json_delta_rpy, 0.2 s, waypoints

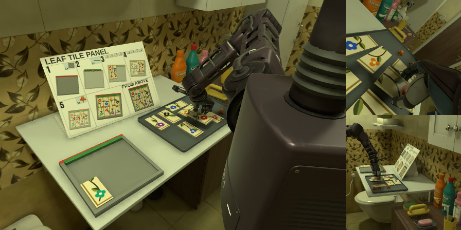R 123 -562 51, 0 0 -100, -58 -81 0, 45, tips 13 10 105, 20 68 105, 5 68 105, -8 35 48, -18 35 43. Base. Camera 209 248 577, 2 -83 -55, -100 -6 5

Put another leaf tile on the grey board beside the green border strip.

{"arm": {"position": {"x": 24.4, "y": 21.1, "z": 12.9}, "rotation": {"roll": 0.1, "pitch": -0.1, "yaw": 11.6}, "grip": 0.38, "thumb": {"thumb_x": 0.9, "thumb_y": 15.9, "thumb_z": -2.0}, "index": {"index_x": -0.1, "index_y": -7.9, "index_z": -0.7}, "middle": {"middle_x": -0.4, "middle_y": -7.7, "middle_z": -1.0}, "ring": {"ring_x": -0.1, "ring_y": 0.1, "ring_z": -0.2}, "little": {"little_x": 0.3, "little_y": 0.0, "little_z": 0.0}}, "base": {"forward": 0.1, "left": 0.1, "turn_left": 0.0}}
